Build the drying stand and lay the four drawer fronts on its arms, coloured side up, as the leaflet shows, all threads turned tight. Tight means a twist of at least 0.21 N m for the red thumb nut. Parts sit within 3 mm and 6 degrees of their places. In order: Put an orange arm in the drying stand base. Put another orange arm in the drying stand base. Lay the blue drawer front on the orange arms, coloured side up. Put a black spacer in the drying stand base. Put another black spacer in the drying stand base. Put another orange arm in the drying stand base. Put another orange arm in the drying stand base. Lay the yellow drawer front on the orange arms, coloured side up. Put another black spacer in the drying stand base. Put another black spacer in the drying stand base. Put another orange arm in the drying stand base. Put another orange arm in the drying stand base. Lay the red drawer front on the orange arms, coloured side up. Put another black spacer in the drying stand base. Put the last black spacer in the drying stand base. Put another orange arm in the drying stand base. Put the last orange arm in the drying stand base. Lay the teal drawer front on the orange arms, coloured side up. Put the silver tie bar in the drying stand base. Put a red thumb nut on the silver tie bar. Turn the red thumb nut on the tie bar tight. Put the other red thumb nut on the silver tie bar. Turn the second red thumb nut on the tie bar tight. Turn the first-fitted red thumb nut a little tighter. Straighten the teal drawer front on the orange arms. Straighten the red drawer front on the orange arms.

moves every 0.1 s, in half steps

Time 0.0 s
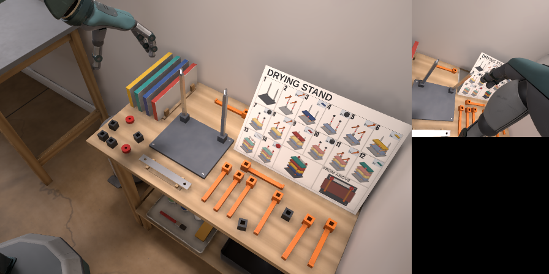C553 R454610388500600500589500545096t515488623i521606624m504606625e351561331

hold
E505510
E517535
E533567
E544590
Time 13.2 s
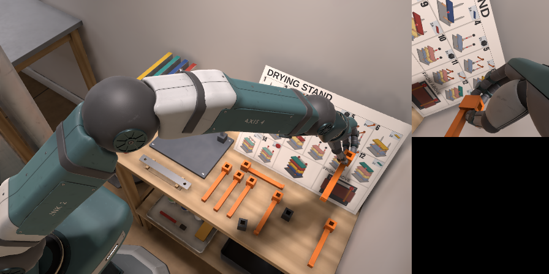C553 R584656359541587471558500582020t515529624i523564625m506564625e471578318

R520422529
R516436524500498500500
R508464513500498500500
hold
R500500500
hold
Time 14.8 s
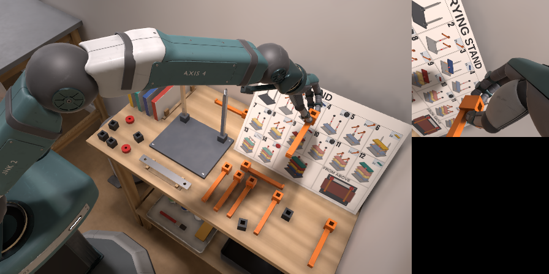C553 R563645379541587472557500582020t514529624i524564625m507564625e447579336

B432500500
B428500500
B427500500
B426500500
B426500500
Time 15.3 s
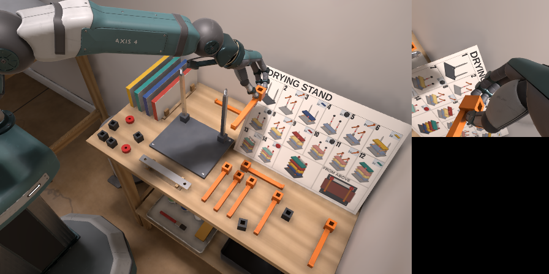C553 R529645402541587472557500582020t514529624i524564625m507564625e417579356

B428500500
B431500500
B434500500
B439500500
B445500500
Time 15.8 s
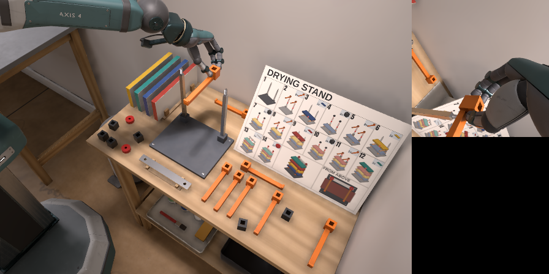C553 R503645420542586472557500582020t514529624i524564625m507564625e388579376

B451500500
B459500500
B466500500
B475500500
B484500500
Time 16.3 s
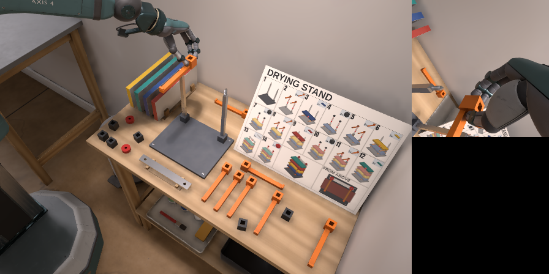C553 R485645432542586472557500582020t514529624i524564625m507564625e371579388

B493500500
hold
hold
hold
hold
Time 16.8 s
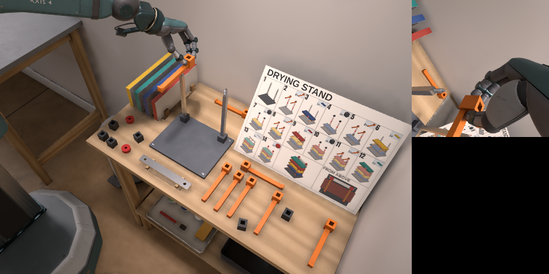C553 R485645432542587472557500582020t514529624i524564625m507564625e369579389

R481500515500496500500
R464504527501494498500
R463512526t503519494m499490496
R476522518502498501500
R491526508500498500500
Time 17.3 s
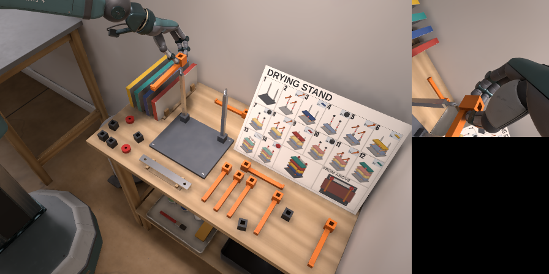C553 R479647437543587474554498584020t514529624i524564625m507564625e366576389

R497526503
R497522501500500500500
R498524499
R500528500
R500530500
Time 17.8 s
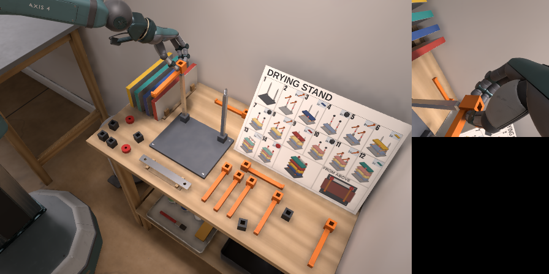C553 R478655437543587474554499584020t515529624i524564625m507564625e367577390

R500530500
R500532500
R500536500
R500542500
R500558500
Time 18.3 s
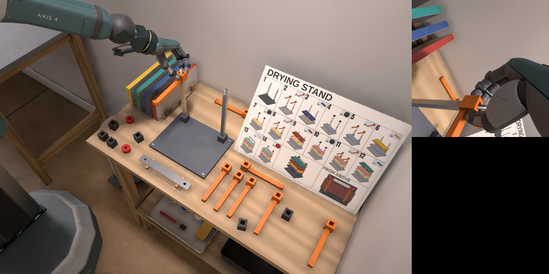C553 R479664437543586474554499584020t515529624i524564625m507564625e370580391

R500574500
R500590500t502521493i499490497m499490496
R500594500t502520494i499491497m499491496
R500596500
R499592502t502521493i499490497m499490496
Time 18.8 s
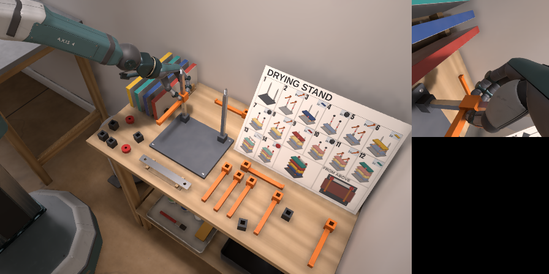C553 R479688437543587474554499584020t515529624i524564625m506564625e376589394

R499582502t501519494i499491497m499491496
R499572502
R499556502
R500542500
R500530500
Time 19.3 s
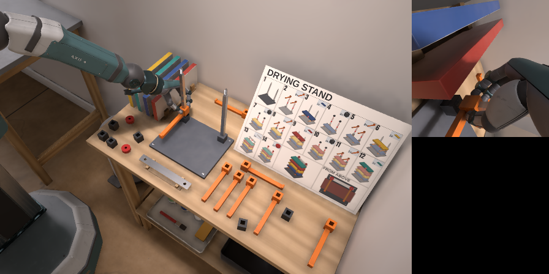C553 R479702437543587474554499584020t514529624i524564625m506564625e381599397

R500522500t502521493i498490497m500490496
R499512502t502524491i498488496m500488495
Rt503527490i498487496m500487495
Rt503528489i498486495m499486494
Rt503525491i498487496m499487495
R500502500t502520493i499490497m500490496
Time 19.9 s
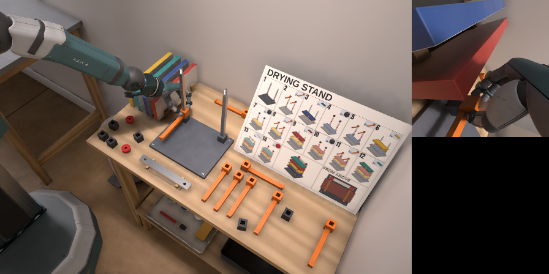C553 R478705437543587474554499584019t514530624i524564625m505564625e382601397

Rt501507498i500497499m501497499
Rt500499500i500501500m500501500
Rt500497500i500503500m500503500
Rt500495500i500505500m500505500
Rt501488500i500512500m500512500
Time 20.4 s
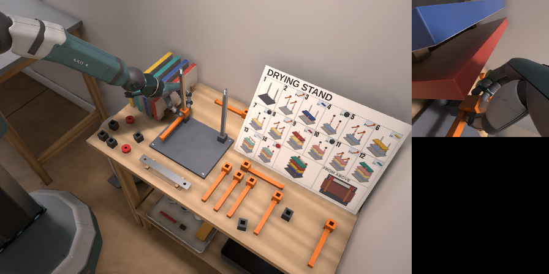C553 R479705437543586474554499584028t513526623i524569625m506569625e382601397

Rt502486500i500509500m500510500
Rt503487501m500506500
Rt503491501
hold
R497500501
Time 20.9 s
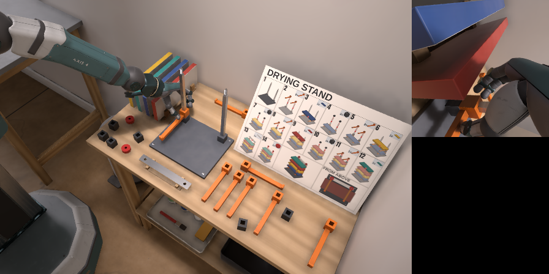C553 R479705437543586474554499584049t514512624i524576625m506577625e382601397

R494492505t503499500
R489480507500498500500t503501500
R484468510t501503500
R479464508501498498500t499505500
R470460501500498500500
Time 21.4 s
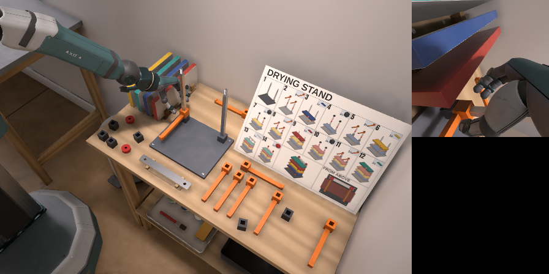C553 R475699439544586475552498585048t516514624i524576625m506577625e379596397

R461456492
R447452475
R435454461
R431458453
R435462455499502502500
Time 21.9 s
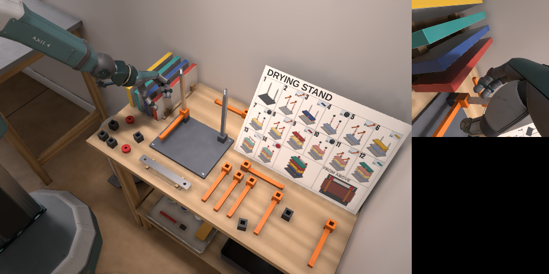C553 R459687431544586475552499585046t516516624i524576625m506577625e369580392

R445470460499502502500
R458476468
R476486482
R492494491
hold
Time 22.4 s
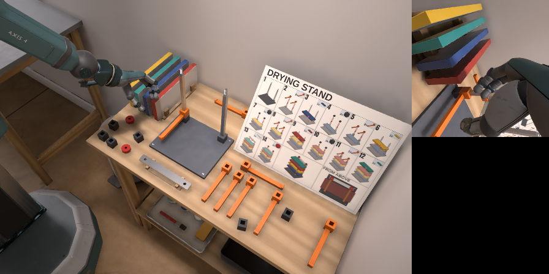C553 R452683426543586474553499585046t516516624i524576625m506577625e362572388

hold
R500500500
B507500500
B518500500
B532500500
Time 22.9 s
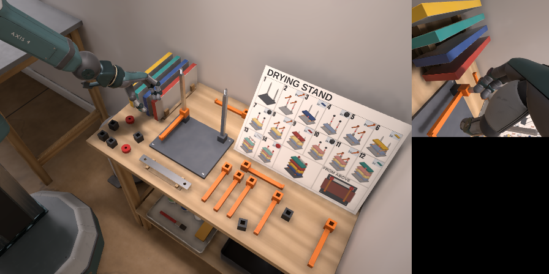C553 R454683424543586474553499585046t516516624i524576625m506577625e364572386

B544500500
B554500500
B561500500
B565500500
B566500500
